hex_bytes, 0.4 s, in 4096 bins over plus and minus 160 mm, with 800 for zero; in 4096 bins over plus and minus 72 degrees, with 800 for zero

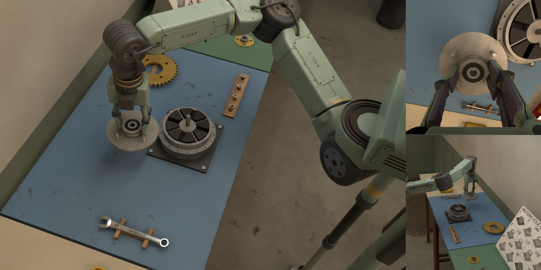R -110 763 622, 0 100 0, 100 0 -6, 49. Base. Camera 903, 6 79 61, 100 -8 0

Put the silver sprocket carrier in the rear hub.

9D2BFD6B58067FE5EFA5E800800800
